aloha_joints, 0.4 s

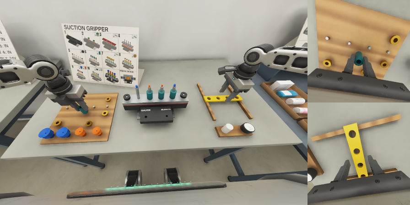R joints 100 66 -116 92 94 -73 -65, 447 -387 38, 0 0 -100, 100 0 0, 54. L joints 97 67 -111 111 88 -75 44, 399 309 43, 0 0 -100, 0 -100 0, 24. Torso joints 389. Base. Head -3 52. Camera 115 -4 426, 61 -3 -79, -5 -100 0
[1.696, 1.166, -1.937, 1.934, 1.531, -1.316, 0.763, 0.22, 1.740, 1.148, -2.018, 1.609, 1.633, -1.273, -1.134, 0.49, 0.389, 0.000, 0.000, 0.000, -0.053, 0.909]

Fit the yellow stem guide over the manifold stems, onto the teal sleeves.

[1.827, 1.073, -1.887, 1.982, 1.650, -1.438, 0.883, 0.13, 1.741, 1.149, -2.017, 1.609, 1.633, -1.275, -1.135, 0.49, 0.388, 0.000, 0.000, 0.000, -0.053, 0.908]
